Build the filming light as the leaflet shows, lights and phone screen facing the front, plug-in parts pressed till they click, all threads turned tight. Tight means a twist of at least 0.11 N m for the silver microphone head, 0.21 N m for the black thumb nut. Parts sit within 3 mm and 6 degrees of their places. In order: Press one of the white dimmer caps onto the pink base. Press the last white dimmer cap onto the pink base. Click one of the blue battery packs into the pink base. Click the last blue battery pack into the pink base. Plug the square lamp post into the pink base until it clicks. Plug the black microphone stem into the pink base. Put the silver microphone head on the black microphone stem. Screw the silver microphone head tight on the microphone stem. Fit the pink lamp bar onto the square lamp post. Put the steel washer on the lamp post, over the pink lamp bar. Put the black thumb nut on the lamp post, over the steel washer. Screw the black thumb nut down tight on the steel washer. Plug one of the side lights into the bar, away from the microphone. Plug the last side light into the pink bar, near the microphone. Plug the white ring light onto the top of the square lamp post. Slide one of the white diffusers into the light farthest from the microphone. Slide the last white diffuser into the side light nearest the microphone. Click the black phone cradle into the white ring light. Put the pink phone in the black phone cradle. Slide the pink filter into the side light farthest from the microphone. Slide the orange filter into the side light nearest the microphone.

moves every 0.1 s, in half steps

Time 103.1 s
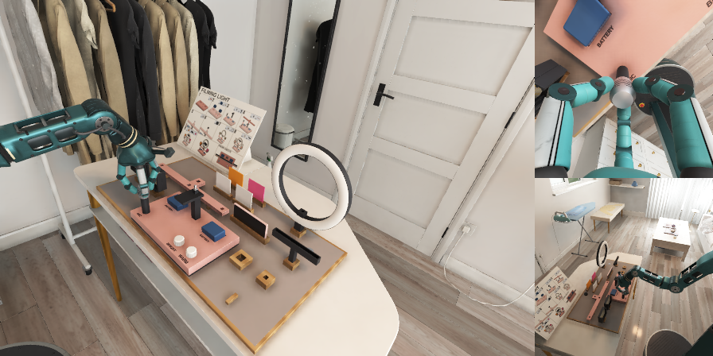C530 R425619421506600499450502413028t500477652i518511652m480512652e363566362

Rt500498500i501501500m499501500
Rt500498500i502501500m499501500
Rm498501500
hold
R500500500500502500500i501501500
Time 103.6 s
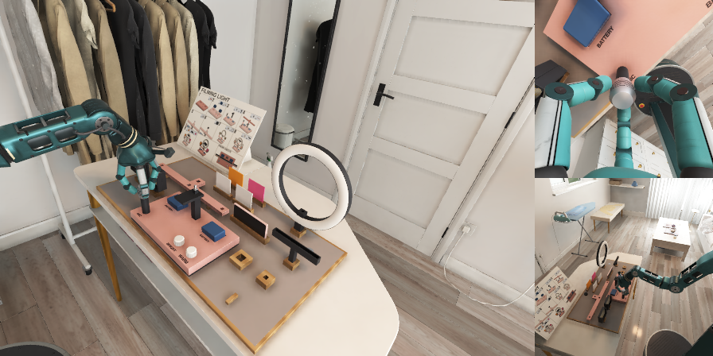C530 R425619421507600499450502413034t500474652i520512652m477513652e363566362

Ri502501500
Rt500499500i503501500
R500502500501498506500m499500500
R502502502503490514500t500499500
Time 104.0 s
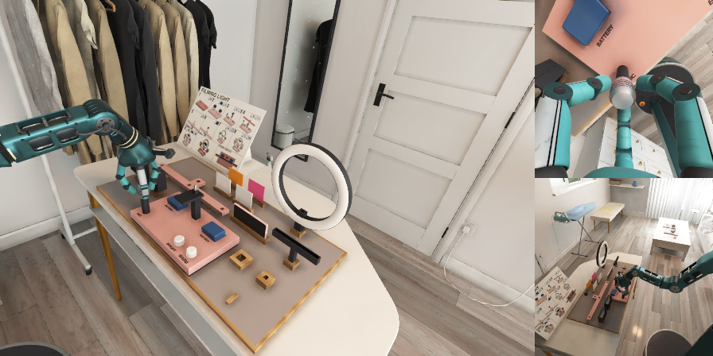C530 R425619421503600499451501413037t500473652i523513652m477513652e364566363

R502502502501456512500
R502502498500416504500
R500500498500396500500
R502498500500390500500
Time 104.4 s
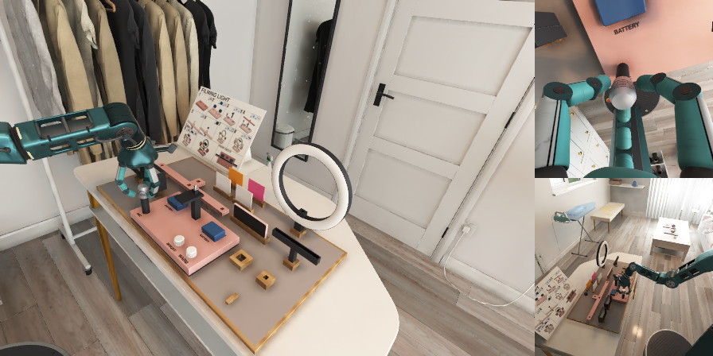C530 R425619421501600499512499401037t500473652i523513652m477513652e372562364

R502498502500390502500
R502498502502392502500t500502500i499499500m502499500
R502498500502394502500t500505500i497498500m504498500
R500500500500402500500m504498500
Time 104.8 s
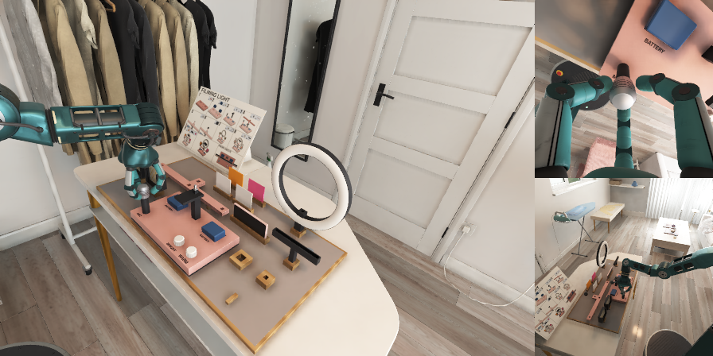C530 R425619421500600500580500440033t500476653i522512652m479512652e385550372

R500498502500462500500t500499500i497498500m504498500
R500498500500546502500t500502499m502499499
R500500498500594500500t500507497i493496497m509495496
R498500498500608500500t500512495i488493494m514492493
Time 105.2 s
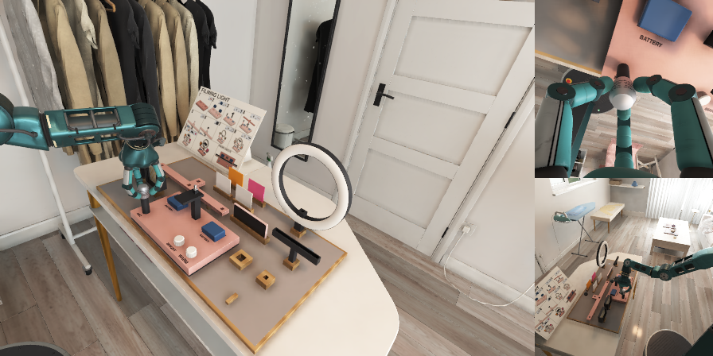C530 R425619421500600500554500416028t500477652i519511652m481511652e382553370

R498498500500610500500t500513495i486492493m515491492
R500498500500610500500t500514494i486492492m515491492
R500498500500610498500t500506498i493496497m507496497
R500498500500610498500t500499500i501500500m499500500
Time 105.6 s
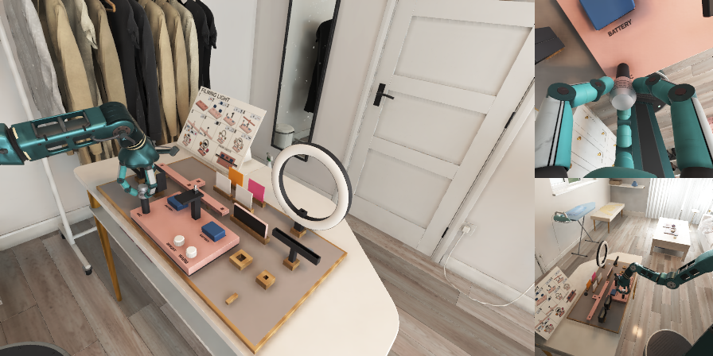C530 R425619421499600499474499403027t500477652i518510651m481511652e370563364

R500498502500554498500t500498500i501501500
R500498502500462498500t500498500i502501500m499501500
R502500500500406500500t500498500i502501500m498501500
R502502500500392500500
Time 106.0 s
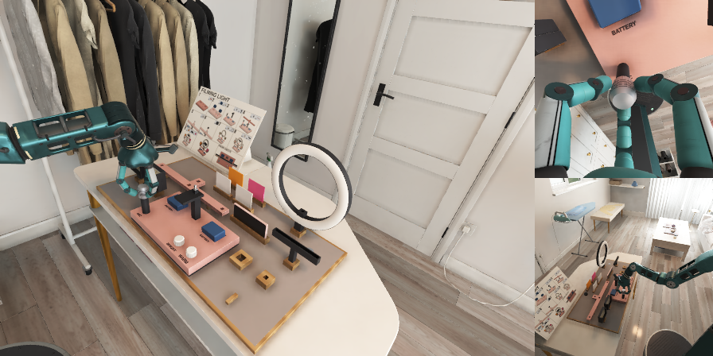C530 R425619421500600499504499400033t500474652i521512652m479512652e371562364

R500500500500390500500
R498500500502388502500i501501501
R500498500502390502500t500504500i497498501m503498500
R500498502500396502500
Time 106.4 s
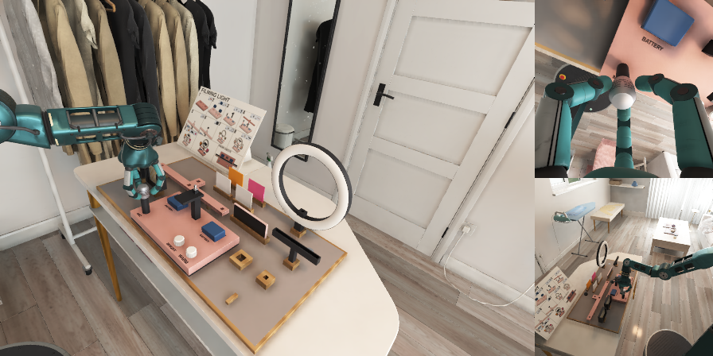C530 R425619421501600500576500435032t500475652i521512653m480512652e384552371

R498498502500438502500t500504500
R500500500500520502500t500503499i496498498m504498498
R502500498498584500500t500507497i489494494m512493494
R498498498500606500500t500513494i483490490m518490490
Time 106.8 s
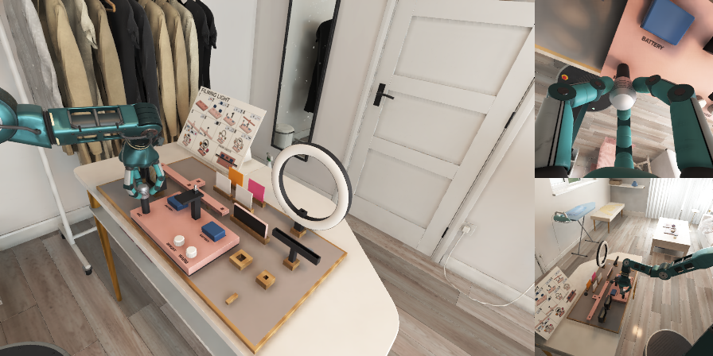C530 R425619421500600499560499420027t500477652i518510652m481511652e384551371

R498498498502612500500t500514494m518489490
R500498500500612500500
R500498500500610498500t500508497i490494495m511494495
R498498500500612498500t500501499i498499499m502499499
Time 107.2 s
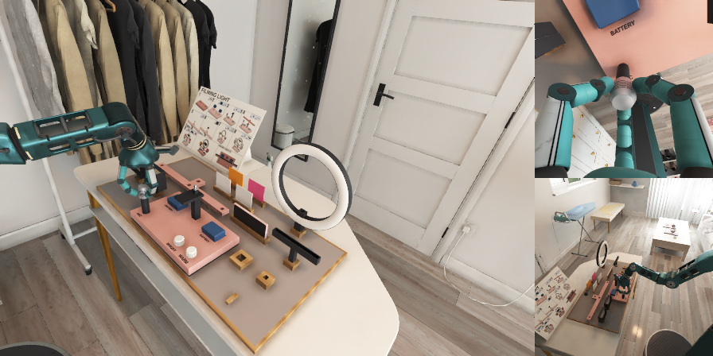C530 R425619421499600499480499402027t500477652i518510652m481511652e371562364

R500498500500576498500t500499500i501501500m499500500
R500498500500490498500t500499500i501501500m499501500
R500498500500420498500t500498500i502501500m499501500
R502500500500392500500t500498500m498501500
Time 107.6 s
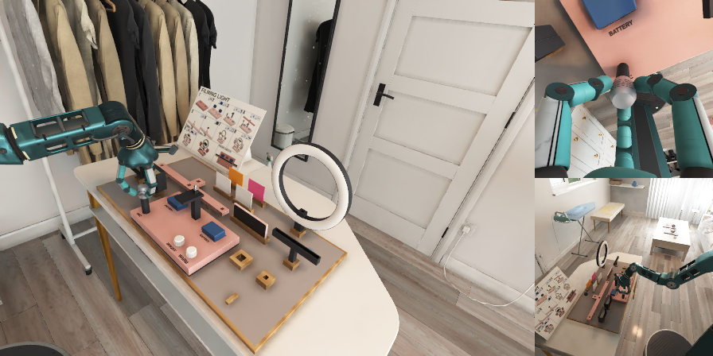C530 R425619421500600499498499400032t500475652i520512652m479512652e370563364

R502500500500388502500t500498500
R500500502502390502500t500499500i502501500
R500500502502392502500t500504500i497498500m504498500
R500498500500394500500
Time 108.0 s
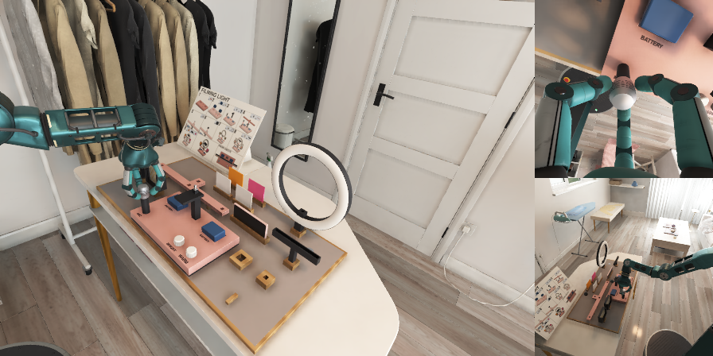C530 R425619421500600500572500431031t500475652i520512652m480512652e383552371

R500498500500418500500t500505500
R500498500500494502500t500503499i497498499m504498499
R500500500500570502500t500508496i490494494m511494494
R500500498500604500500t500510495i488493493m513492493
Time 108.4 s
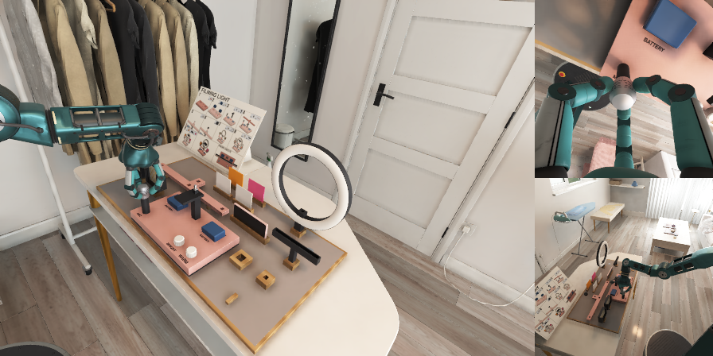C530 R425619421500600499564500423027t500477652i518510651m481511652e384550372

R498498498500610498500t500511495i487493493m514492492
R500498500500610498500t500512495i486492493m515491492
R500498500500610500500t500510496i489493495m512493494
R500498500500610498500t500503499i496498498m504498498
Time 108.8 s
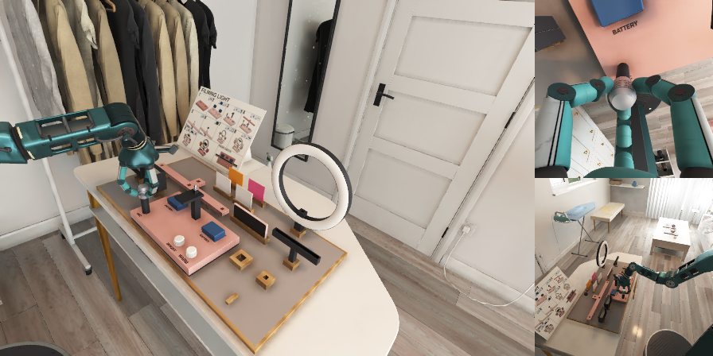C530 R425620421499600499486499401027t500477652i518510651m482511652e372562365

R500496502500596498500t500499500i501500500m499500500
R500498502502518498500t500498500i501501500m499501500
R500498500502434498500t500498500i502501500m499501500
R502500500500396500500t500498500m499501500
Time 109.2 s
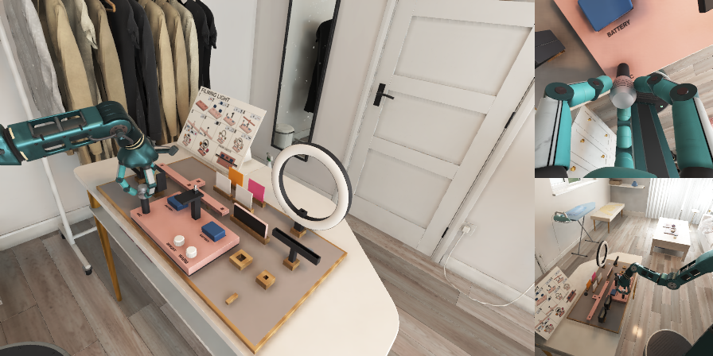C530 R425619421500600500491500400032t500474652i520512652m480512652e369563364

R502502500500390500500
R500500500500388502500i501501500m498501500
R498500500500390502500t500502500i499500501m502499500
R498498502500394502500t500504500i498499501m503498500
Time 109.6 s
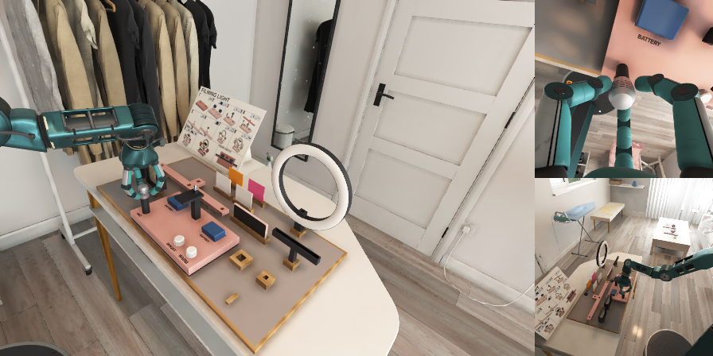C530 R425620421501600500568499426032t500475652i521512652m479512652e382554370

R498498502500400502500i497498500
R500498500500432502500t500501499i498499499m502499499
Rt500506497i491495495m509495495
Rt500512495i485491492m516491492
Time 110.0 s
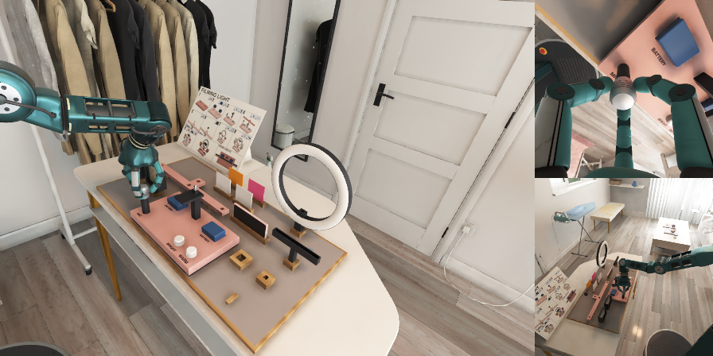C530 R425619421500600500591500459028t500477651i519511651m481511651e390542377

R498498500500500500500t500514494i483490491m517490491
Rt500511495i485492492m515491492
R500498500500502500500t500507497i489494495m511494495
R500498500500536500500
R500498498500578500500
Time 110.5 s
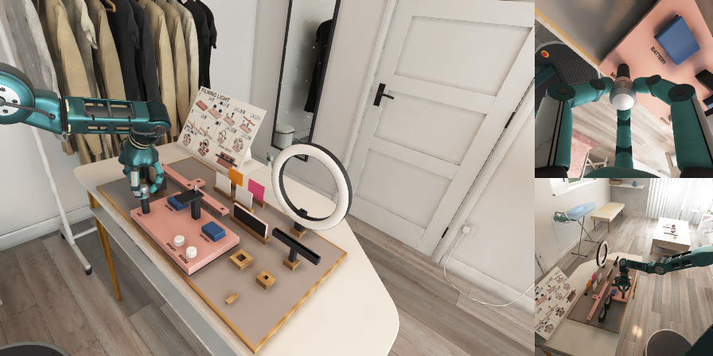C530 R425620421500600500586500449027t500477651i518510651m481511651e388545375

R500498498500602500500t500508497m512493494
R500498500500608500500t500510496i487493494m514492493
R500498500500610498500t500512495i485492492m516491492
R498498500500610498500t500511495i486492493m515491492
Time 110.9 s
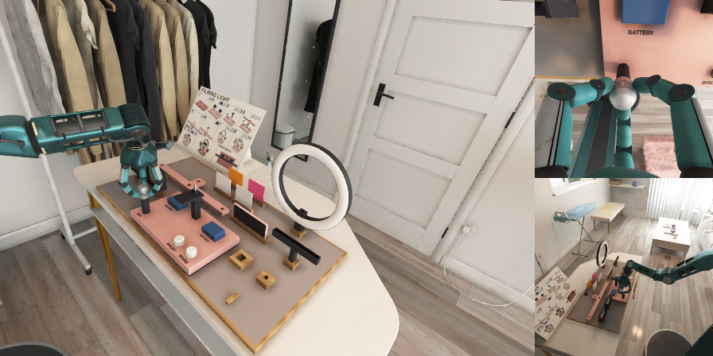C530 R425620421499600499524499403027t500477651i518510651m481511651e376559366

R498498500500610498500t500505498i494496497m507496497
R500498500500608498500t500499500i501500500m499500500
R500498500502544498500t500499500
R500498500502454500500t500498500i502501500m499501500
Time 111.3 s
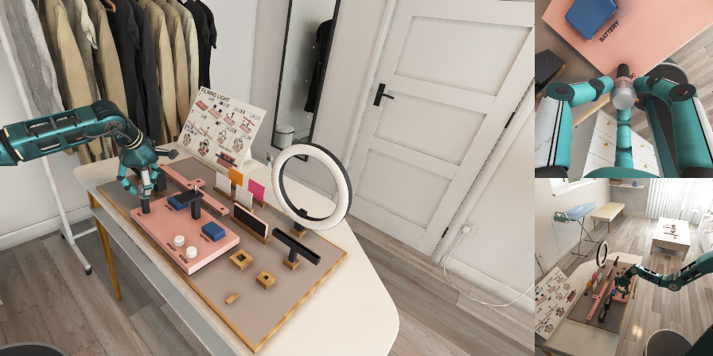C530 R425619421500600500461500408030t500476652i520511652m480512652e367564363

R500500500500404502500t500498500
R500502500500390500500
R500500500500388500500
R500500502500388502500t500499501i501500501
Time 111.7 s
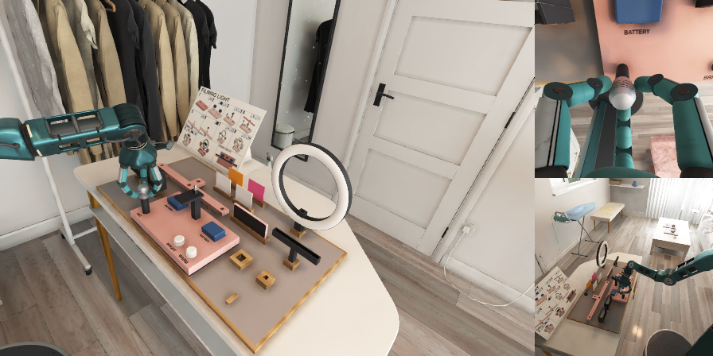C530 R425619421501600499537499407033t500474652i520512652m479512652e377558367

R498498502500392502500t500503501i498499501m503498501
R498498500500398502500
R498498500500446502500t500505500
R500498500500528502500t500505498i494496497m506496497
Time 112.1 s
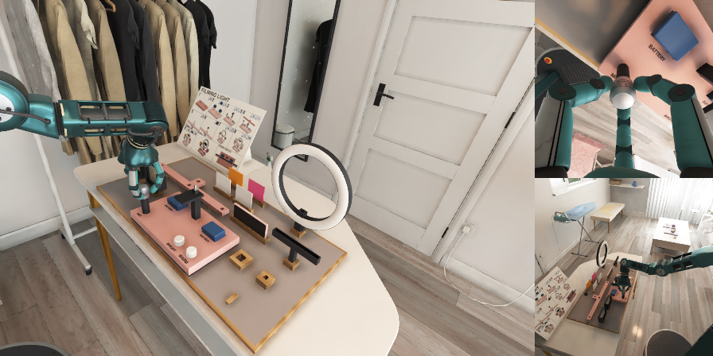C530 R425619421501600500586500449030t500476653i520511653m480512654e388546375

R500500498500588502500t500509495i487493493m514492492
R500500498500608500500t500510495i487493493m515492492
R498498500500610500500t500512495i486492493m516491491
R498498500500610500500t500513494i484491491m517490490
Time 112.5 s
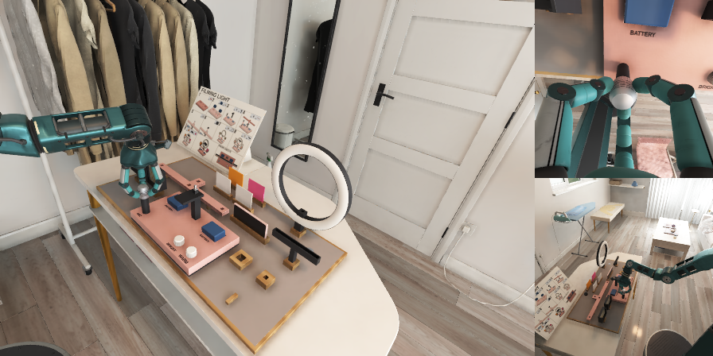C530 R425619421499600499530499405027t500477652i518510652m482511652e377558367

R500498500500610498500t500507497i491495496m510494495
R500498500500610498500t500501500i499500500m501500500
R500496502502568498500t500499500i501501500m499500500
R500498502502482498500t500498500i501501500m499501500
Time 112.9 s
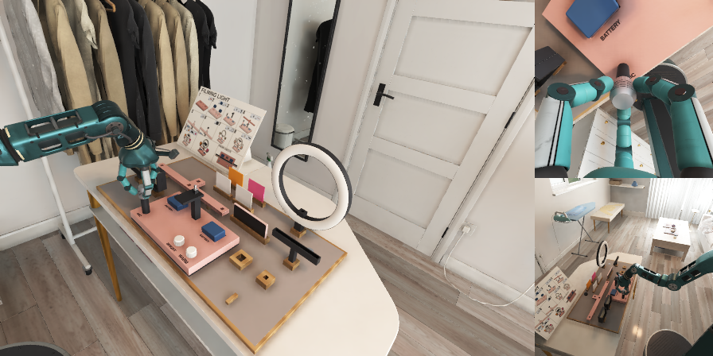C530 R425619421499600500460500408030t500476652i519511652m480511653e367564363

R500500500500416498500t500498500i501501500m499501500
R502502500500392500500t500498500i501501500m498501500
R502502500500388502500
R500498500500388502500i502501500m497501500
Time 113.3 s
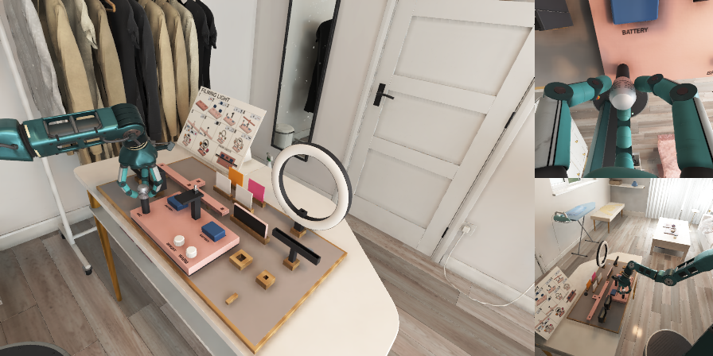C530 R425619421500600500531500405034t500474652i521512652m479512653e377558367

R498498500500392500500t500504500i497498500m503498500
R498498500500396500500
R500498502500424502500t500504500
R500500500500502502500t500503499i496498498m505497498
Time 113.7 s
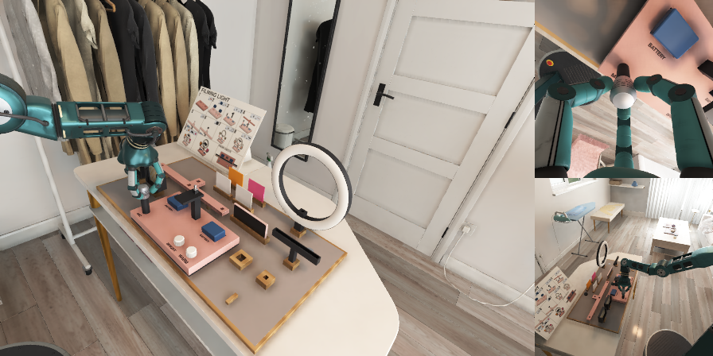C530 R425619421500600500586500449030t500476653i520511653m480512653e388546375

R500500498500574500500t500507497i490494495m511494495
R500498498500604500500t500510495i487493493m515491492
R498498498500612500500t500512495i486492493m516491492
R498498500500612500500t500513494i484491491m517490490
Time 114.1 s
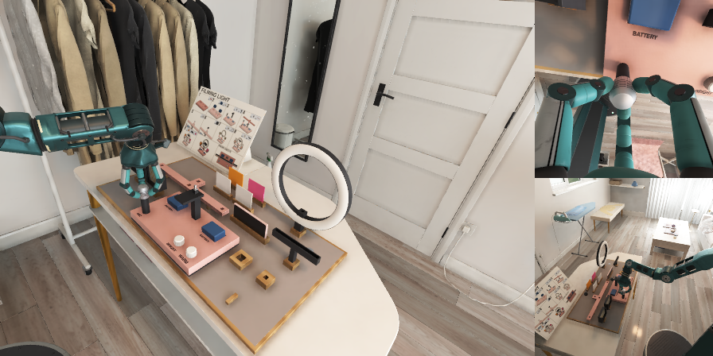C530 R425619421500600499536499407027t500477652i518510652m482511652e378557367

R500498500502612498500t500510496i488493494m513493493
R500498500502612498500t500503499i497498499m504498499
R500498502502590498500t500499500i501500500m499500500
R500498502500510498500t500498500i501501500m499501500
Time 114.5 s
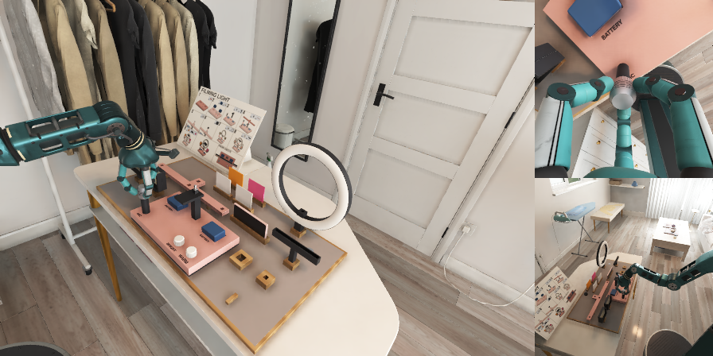C530 R425619421499600500460500408029t500476652i519511652m480511653e367564363

R500498500500430498500t500498500i502501500m499501500
R502500500500394500500t500498500i502501500m498501500
R502502500500388500500t500498500
R500500502502388502500t500499500m498501500
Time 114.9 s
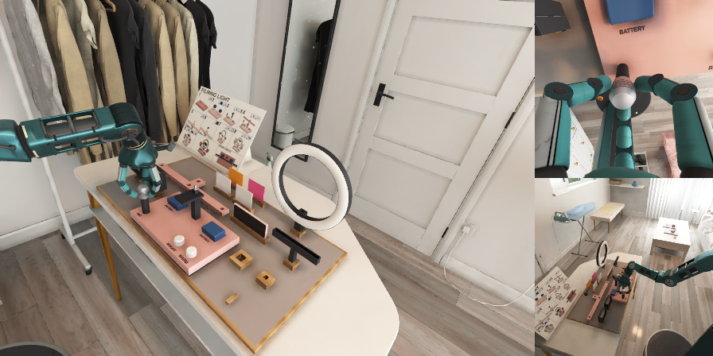C530 R425619421501600499525499403034t500473652i521512652m479512653e375559366

R500498502502392502500t500503500i498499500m503498500
R500498500500396500500t500504500i497498500
R500498500500406500500t500504500
R500498500500476502500t500502499i498499499m503498498
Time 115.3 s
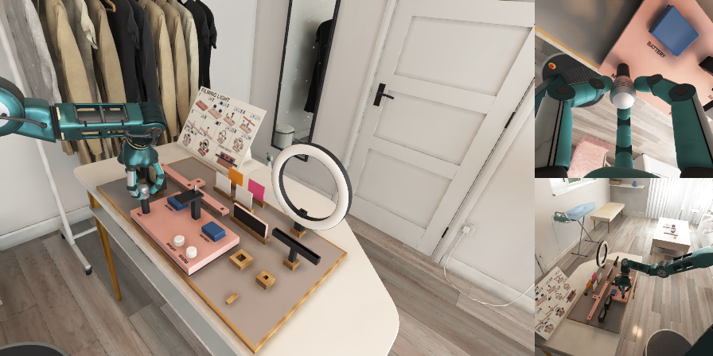C530 R425619421501600500586500449030t500476653i520511652m480511653e388546375

R500498500500558502500t500507497i491495496m510494495
R500500498500600500500t500510496i487493494m515492493
R498498498500610500500t500511495i487492493m516491492
R498498500500610500500t500512495i485492492m517490491
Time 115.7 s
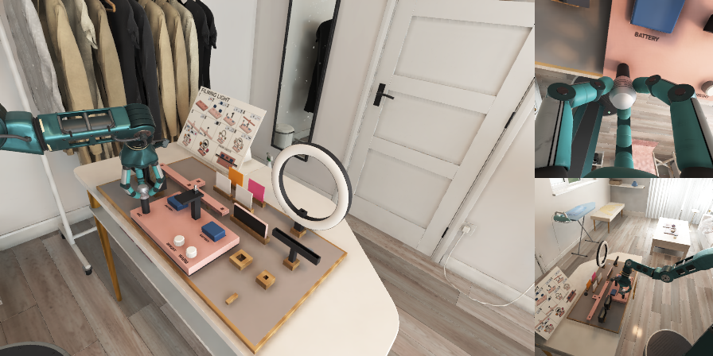C530 R425619421500600499541500409027t500477652i518510652m482511652e378557368

R500498500500610500500t500511495i487492493m515492492
R500498500500610498500t500504498i494497497m506496497
R500498502500604498500t500499500i501500500m499500500
R500498502500536498500t500498500i501501500
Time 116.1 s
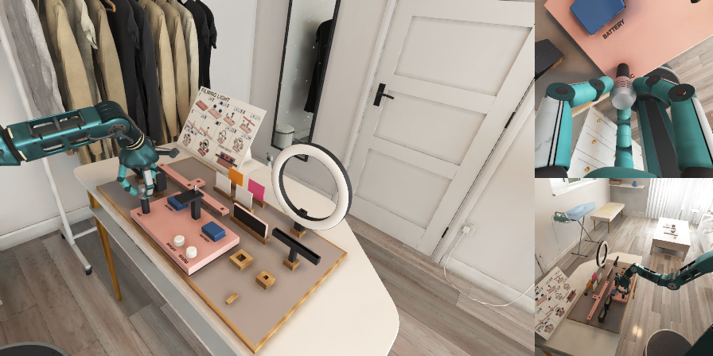C530 R425619421499600500462499408029t500476652i519511652m481511652e368564363

R500498500500448498500t500498500i502501500m499501500
R502500500500400500500t500498500i501501500m498501500
R502502500500388500500t500498500
R500500500502388502500t500500501
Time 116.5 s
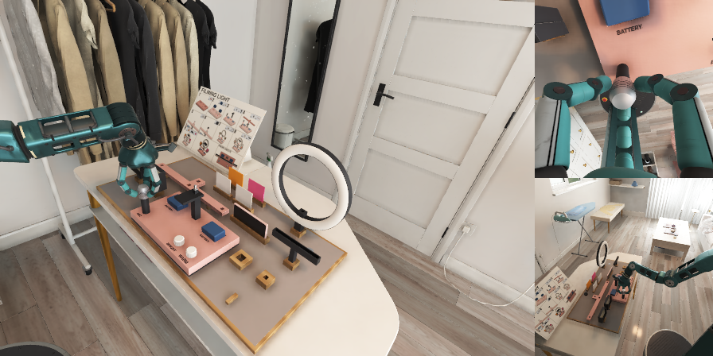C530 R425619421501600499518499402033t500474652i521512652m479512653e374560366

R498500500500388502500t500500501i500500501m502499500
R498498502500392502500t500504501i497498501m503498500
R498498502500398502500t500505500m503498500
R500498500500426502500t500503499i497498499m504498499
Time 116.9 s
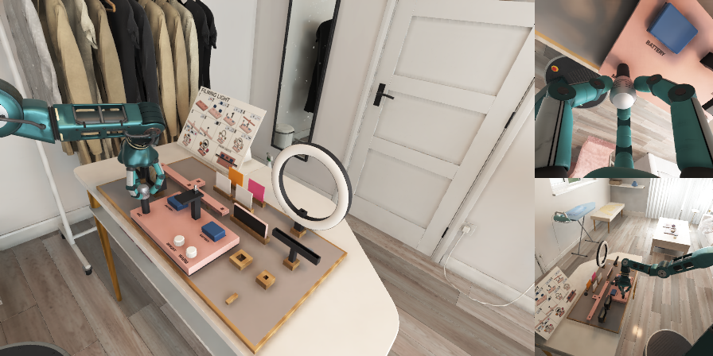C530 R425619421501600500584499446030t500476653i519511653m480511653e387547374

R500498500500466502500t500508496i490494495m511494495
Rt500513494i484491491m517490491
Rt500510496i487493493m514492493
Rt500509496i489494494m512493494
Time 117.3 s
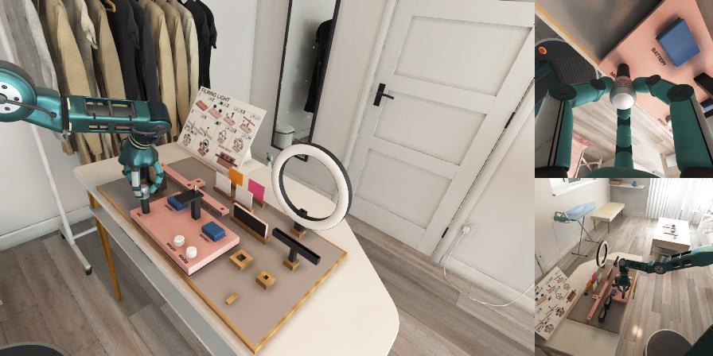C530 R425619421500600500591500459027t500477652i518510652m482511652e390542377

Ri488493494
Rm513493494
R498494500
hold
Rt500510496i487493493m514492493
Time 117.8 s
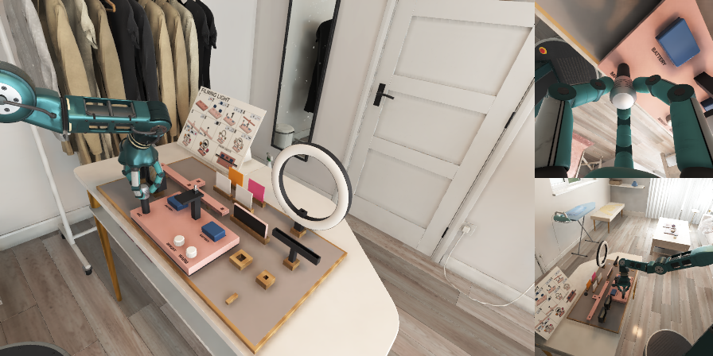C530 R425619421500600500591500459027t500477652i518511652m482511652e390543377

Rt500512495i485492492m516491491
Rt500513494i483491491m518490490
R498494500500510500500t500514494i482490490
R498496500500548500500
R500496500500586500500m518489490
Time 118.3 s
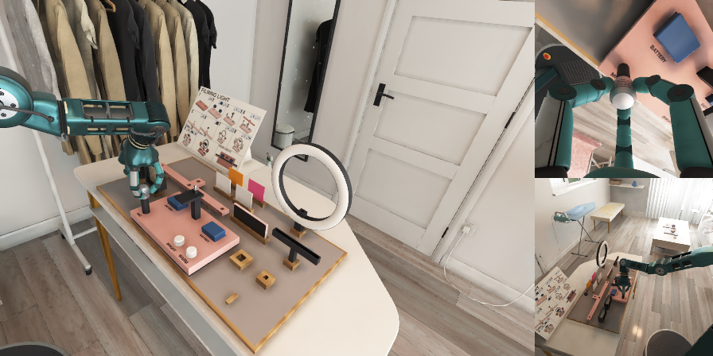C530 R425620421500600499584500445026t500478652i518510652m482511652e387546375

R498494500500606498500t500511495i486492492m516491491
R498496500500610498500t500513494i484491491m518490490
R498496500502610498500i483490491
R498494500502610498500t500510496i487493493m514492493
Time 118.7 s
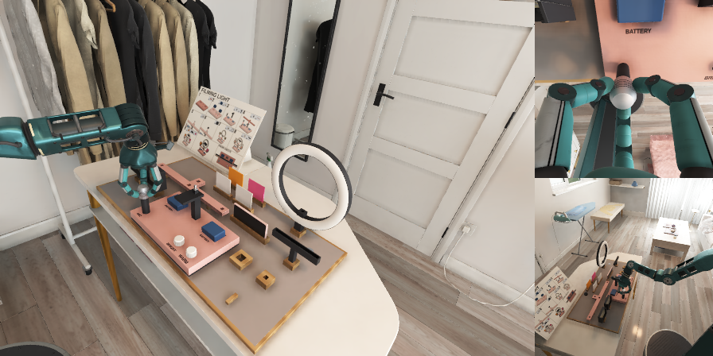C530 R425619421500600499518499402026t500478652i518510652m482510652e374560366

R498494500500612498500t500503499i495497498m505497498
R500494502500596498500t500499500i501500500m499500500
R500496502500518498500t500499500i501501500m499501500
R500496500500434498500t500498500i501501500m499501500
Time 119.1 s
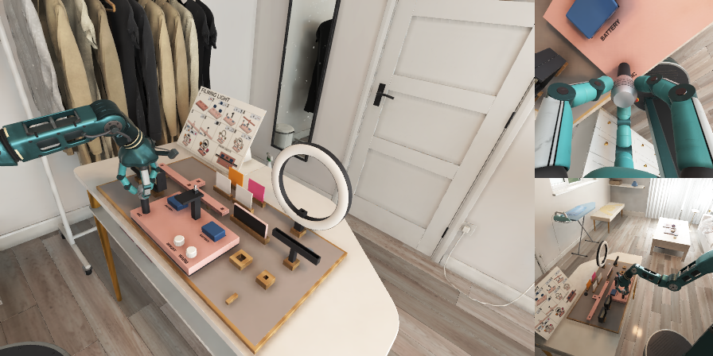C530 R424619422500600500464500407030t500476652i521512653m480511653e367564363

R502500498500396500500t500497500i501500499m498501500
R502502500500390500500
R502502500500390500500t500500499i501501499
R500500500500390502500t500503500i498499500m503498500
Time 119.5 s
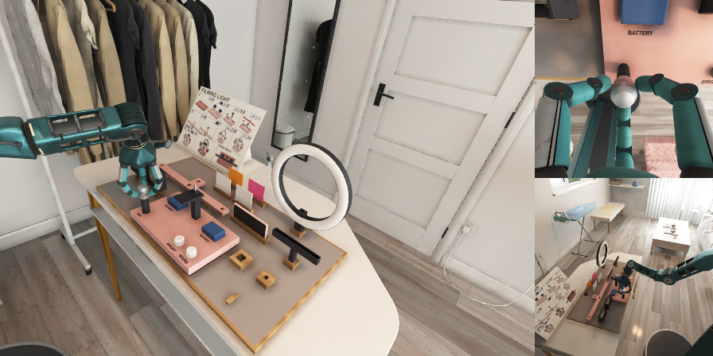C530 R425619421501600500542500409034t500474652i521512652m479512653e378557367

R500498500500392502500t500504501i497498501
R500498500500404502500t500504501
R500500500500474500500t500501499i498499499m504498498
R500500500498556500500t500506497i491495495m511494495
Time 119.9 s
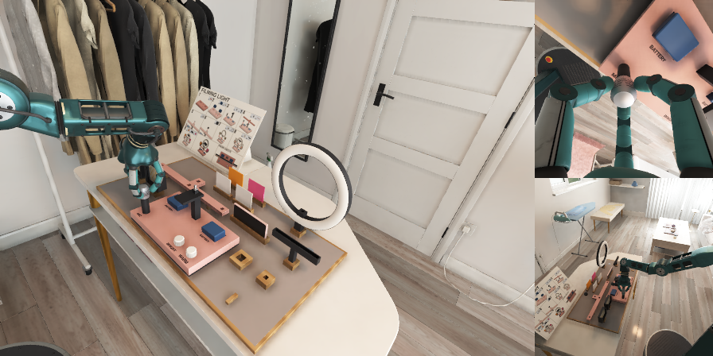C530 R425619422500600500584500446029t500477653i520511653m480512653e387547374

R500500498498598500500t500509495i488493493m515491492
R498498498500610500500t500512495i485491492m518490491
R498498500502612500500t500513494i484491491m519489489
R498498500500612498500t500511495i486492493m516491492
